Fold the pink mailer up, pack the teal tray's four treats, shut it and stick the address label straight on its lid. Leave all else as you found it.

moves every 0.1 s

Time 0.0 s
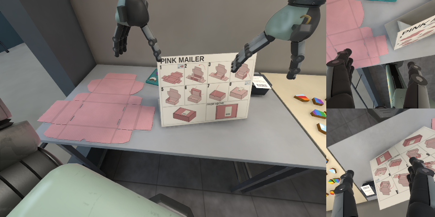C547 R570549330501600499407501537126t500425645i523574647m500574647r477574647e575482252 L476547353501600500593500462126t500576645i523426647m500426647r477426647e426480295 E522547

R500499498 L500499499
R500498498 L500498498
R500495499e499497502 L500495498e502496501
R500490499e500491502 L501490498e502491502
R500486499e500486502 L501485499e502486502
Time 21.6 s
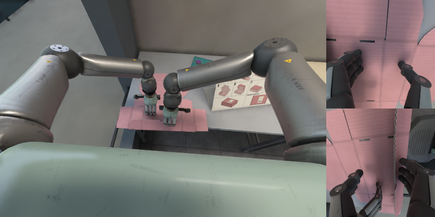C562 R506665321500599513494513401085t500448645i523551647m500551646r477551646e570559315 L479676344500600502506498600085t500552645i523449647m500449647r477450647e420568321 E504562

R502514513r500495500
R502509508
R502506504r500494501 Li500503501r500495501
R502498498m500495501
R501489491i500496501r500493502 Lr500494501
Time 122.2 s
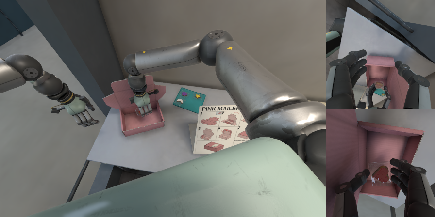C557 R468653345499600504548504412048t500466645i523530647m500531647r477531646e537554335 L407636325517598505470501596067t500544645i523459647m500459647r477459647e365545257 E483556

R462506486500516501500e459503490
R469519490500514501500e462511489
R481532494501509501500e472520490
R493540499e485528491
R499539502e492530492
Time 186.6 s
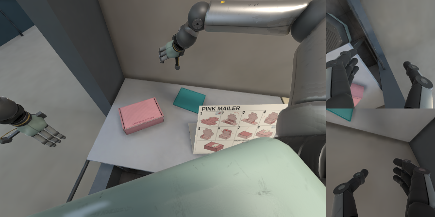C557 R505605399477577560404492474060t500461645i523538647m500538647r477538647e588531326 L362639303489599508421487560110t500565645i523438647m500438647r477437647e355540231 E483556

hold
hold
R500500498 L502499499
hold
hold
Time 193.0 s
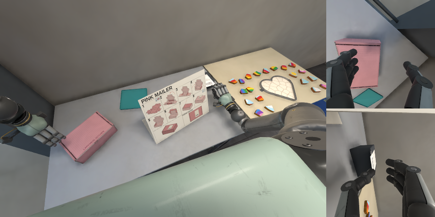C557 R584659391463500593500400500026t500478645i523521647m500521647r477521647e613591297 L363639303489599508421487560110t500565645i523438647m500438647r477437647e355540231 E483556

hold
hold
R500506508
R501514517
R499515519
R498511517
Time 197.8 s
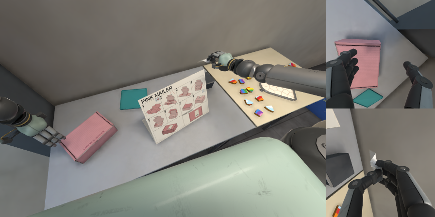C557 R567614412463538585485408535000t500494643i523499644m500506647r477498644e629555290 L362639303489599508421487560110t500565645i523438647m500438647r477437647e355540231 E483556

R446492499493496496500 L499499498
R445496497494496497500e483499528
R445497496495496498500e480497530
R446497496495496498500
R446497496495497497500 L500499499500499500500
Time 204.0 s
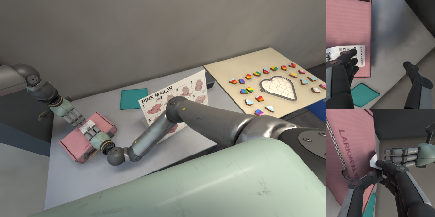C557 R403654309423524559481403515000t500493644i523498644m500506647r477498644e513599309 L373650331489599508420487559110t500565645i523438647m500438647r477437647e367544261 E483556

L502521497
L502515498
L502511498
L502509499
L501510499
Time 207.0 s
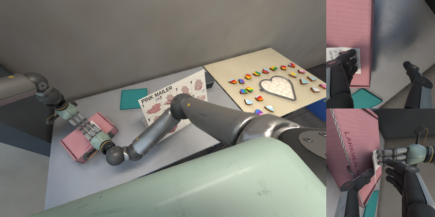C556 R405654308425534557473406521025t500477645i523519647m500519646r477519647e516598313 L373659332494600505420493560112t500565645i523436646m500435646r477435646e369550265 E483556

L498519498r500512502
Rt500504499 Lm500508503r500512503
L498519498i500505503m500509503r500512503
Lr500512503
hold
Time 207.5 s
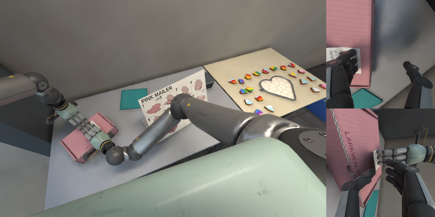C556 R405654308425534557473406521022t500479645i523519647m500519646r477519647e516598313 L373659332495600504420494560111t500565645i523437647m500436647r477436646e369550266 E483556

Rt500502499 Li500505502
Li500505502m500509502r500512502
Rt500501499 L497520498
L497521498
Rt500499500 L497522498i500505502m500509502
Rt500499501 L497523498
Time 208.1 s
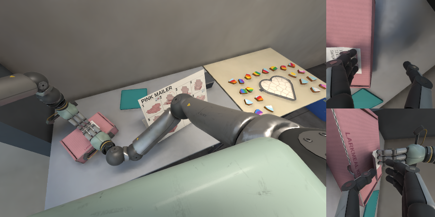C556 R405654308425534557473406521021t500480644i523519647m500519646r477519647e516598314 L373659332496600504420494560110t500565645i523437647m500437647r477437646e369551267 E483556

hold
hold
Lr500512503
hold
R502500499
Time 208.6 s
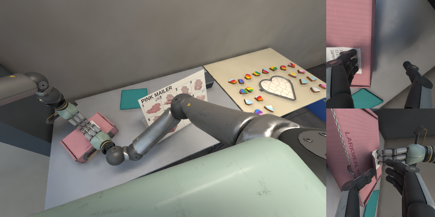C556 R405654308425534557473406521022t500479645i523519647m500519646r477519647e516598314 L373660332497600503420495560110t500565645i523437647m500437647r477437647e369551267 E483556

R509499493
R516498489e502500501 Lm500509502
R518499487e504505499
R517498491e507508498 L497519498
R517496500e514507501 L497511498i500504501
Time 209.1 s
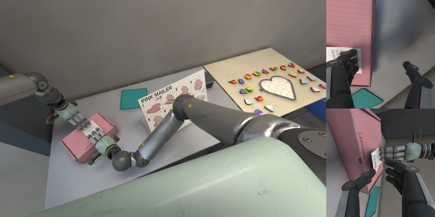C556 R414652303425534557473406521022t500479645i523519647m500519646r477519647e518600314 L373659332496600504420495560109t500565645i523438647m500437647r477438647e369551267 E483556

R516493508e520506504 L497502498r500511502
R516492510e522506505 L498493498
R516491509e523506504 L504488494i500502501
R517490508e522504504 L517489485i500498499m500498499r500500501
R518490507 L524496481i500497499m500493498r500492498
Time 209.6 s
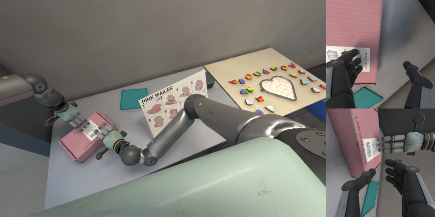C557 R423648307426535557473406521022t500479645i523519647m500519646r477519647e531602315 L378656327490599508420487559103t500565645i523440647m500444648r477446649e367547261 E483556

R518492508 L518506486i500497499r500491498
R516492510 L509512494m500495499r500493498
R516492510e521499505 L503515499r500496499e504505506
R516492509e524502503 L501516499i500499500
R517493509 L501521498m500499500r500498500
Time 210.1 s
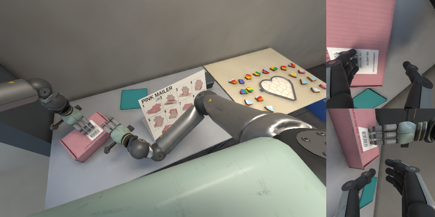C556 R431644313426534557473406521022t500479645i523519647m500519646r477519647e541601320 L381659326492599507420489559109t500564645i523437646m500437646r477438646e366548262 E483556

R513494509 L501525498
R506497506
Lm500499501r500498501
hold
L501522496r500498501
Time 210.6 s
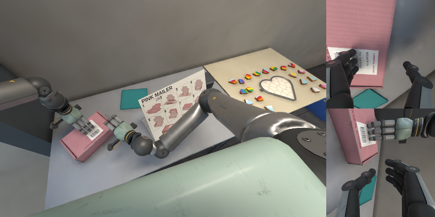C556 R434642315425534557473406521022t500479645i523519647m500519646r477519647e545600321 L381660327496600505420494560110t500565645i523436646m500437646r477438646e367549263 E483556

hold
Lr500498501
Li500502502m500500502
hold
R499501502 L500521496i500505502m500503502r500500502
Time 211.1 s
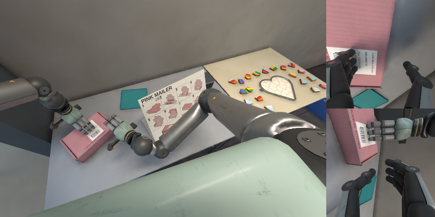C556 R433642315425534557473406521022t500479645i523519647m500519646r477519647e545600321 L381660327496600505420494560113t500565645i523434646m500434646r477435646e367550263 E483556

Li500505502r500501502
Li500506502m500504502
Li500507502r500502501
Lm500505502r500502501
Li500508502m500505502r500503501
L500515496m500506502
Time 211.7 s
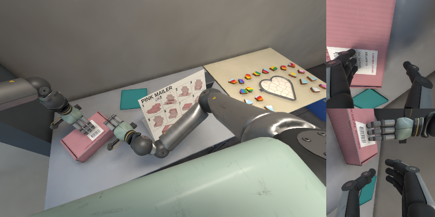C556 R433642316425534557473406521022t500479645i523519647m500519646r477519647e545600321 L381660327497600505420494560112t500565645i523435646m500435646r477436646e366550263 E483556

L500506496i500508502
L500497496i500508502
L500489496i500507502
L509487491m500504501
L522490483i500498499m500499499r500500499
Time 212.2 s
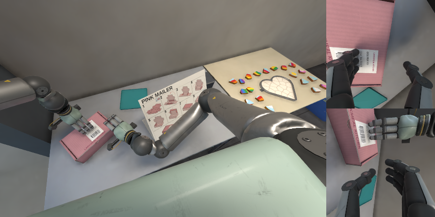C557 R434642315426535557473406521022t500479645i523519647m500519646r477519647e546600320 L383656323490599507420488559107t500565645i523443648m500440648r477438647e366547259 E483556

L523501483i500495498m500497498r500499499
L513509490i500494498
L506514496m500498499
L502515499m500499500
L501517499
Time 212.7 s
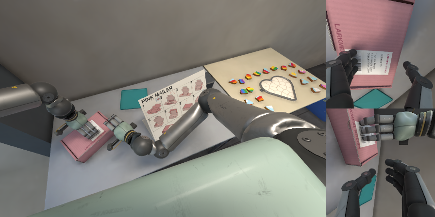C557 R433642315426534557473406521022t500479645i523519647m500519646r477519647e545600320 L389659319489599508420487559109t500564645i523437646m500437646r477437646e365549259 E483556

L501522499e505510508
L501523498
L501523498i500499501r500500501
hold
R500500501 Lm500499502
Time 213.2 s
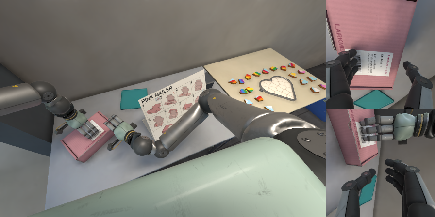C556 R433643316426534557473406521022t500479645i523519647m500519646r477519647e545600321 L388660321495600505420493560109t500564645i523437646m500437646r477437646e365550261 E483556

Rt500499500r500501500 L502520497i500499502r500500502
Rt500496500i500504500m500504500r500504500 L502512497
Rt500492500i500507500m500508500r500508500 L500501496r500502502
Rt500490500i500510500m500510500r500510500 L500490497i500502501m500502501r500503501
Rt500488500i500512500m500512500r500511500 L500480497m500502501r500503501
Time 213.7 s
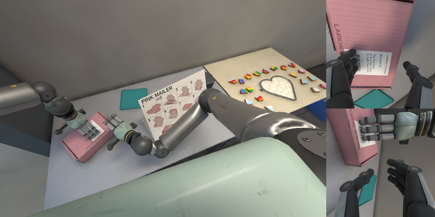C557 R434643315426535557473406521034t500473645i523525647m500525646r477525647e546600320 L389658319492600506420490559111t500565645i523436647m500436647r477436647e365548259 E483556

Rt500488500i500512500m500512500r500512500 L499470495m500501500r500501500
Rt500490500i500510500m500509500r500509500 L496466490i500501499r500500499
Rm500506500r500506500 L488469481i500500499m500500499e490484478
L478473470e485486464
L473476462
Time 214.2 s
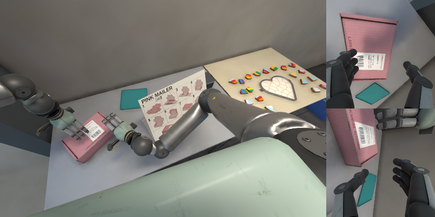C557 R433642315425534557473406521058t500461645i523538647m500537647r477537647e545600320 L383643311489599508420486559110t500565645i523437647m500437647r477438647e360540246 E483556

L472476459
L473477460
L473477461
L482484473
L494493488
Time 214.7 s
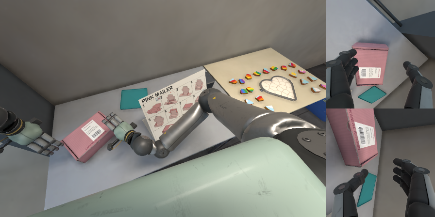C556 R434642315426534557473406521059t500461645i523538647m500538647r477537647e546600321 L369631292489599509420486559110t500565645i523437646m500437647r477437647e354541220 E483556

hold
hold
L501499500
hold
hold
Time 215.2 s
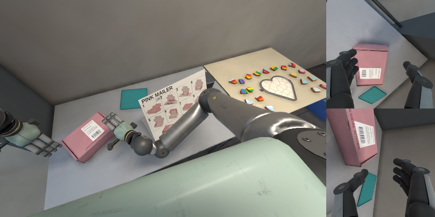C557 R434642315426534557473406521059t500461645i523538647m500538647r477537647e546600320 L369631291489599508420486559110t500565645i523437646m500437647r477437647e354541219 E483556

hold
hold
hold
hold
R502499498 L501500500
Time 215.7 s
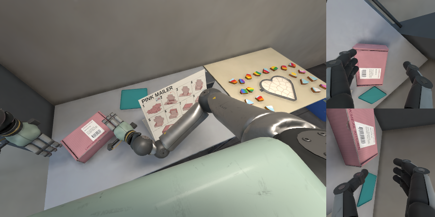C557 R434642315426534557473406521059t500461645i523538647m500538647r477537647e546600321 L369631291489599508420486559110t500565645i523437646m500437647r477437647e354541219 E483556

hold
hold
hold
hold
hold
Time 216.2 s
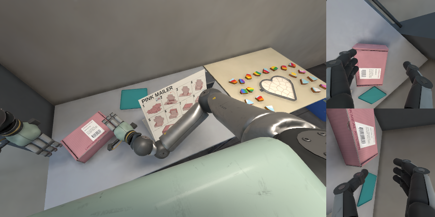C557 R434642315426534557473406521059t500461645i523538647m500538647r477537647e546600321 L369631291489599508420486559110t500565645i523437646m500437647r477437647e354541220 E483556

R502499499
hold
hold
hold
hold
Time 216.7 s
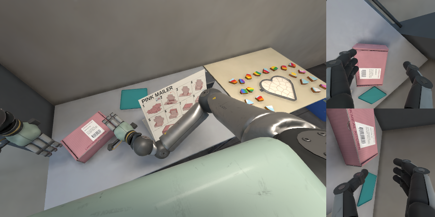C557 R434642315426534557473406521059t500461645i523538647m500538647r477537647e546600321 L369631291489599508420486559110t500565645i523437646m500437647r477437647e354541220 E483556

done
